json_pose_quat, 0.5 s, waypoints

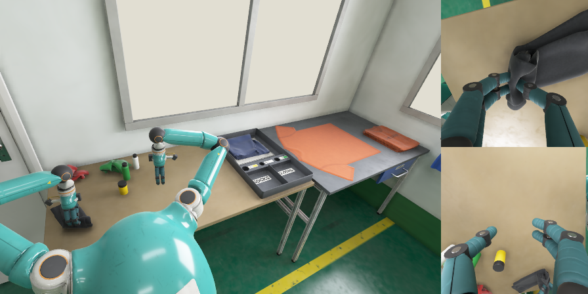R 370 -241 952, -1 0 -100, -89 46 1, 59, tips 0 -39 145, 12 37 147, -12 38 147. L 419 140 854, -15 5 -99, 92 -36 -16, 5, tips 0 10 143, 12 -12 145, -12 -12 145. Base. Camera -448 132 1727, 62 -56 -55, -63 -77 8
{"right": {"position": [0.370, -0.241, 0.952], "rotation": [0.002, 0.517, -0.856, -0.003], "gripper": 0.059, "thumb": [0.000, -0.039, 0.145], "index": [0.012, 0.037, 0.147], "middle": [-0.012, 0.038, 0.147]}, "left": {"position": [0.419, 0.140, 0.854], "rotation": [0.063, -0.825, -0.560, 0.045], "gripper": 0.005, "thumb": [0.000, 0.010, 0.143], "index": [0.012, -0.012, 0.145], "middle": [-0.012, -0.012, 0.145]}, "base": [0.000, 0.000, 0.000]}

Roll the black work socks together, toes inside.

{"right": {"gripper": 0.060, "index": [0.012, 0.038, 0.147]}, "left": {"position": [0.438, 0.142, 0.870], "rotation": [0.137, -0.775, -0.607, 0.110], "gripper": 0.000, "thumb": [0.000, -0.006, 0.134], "index": [0.012, 0.004, 0.138], "middle": [-0.012, 0.003, 0.139]}}
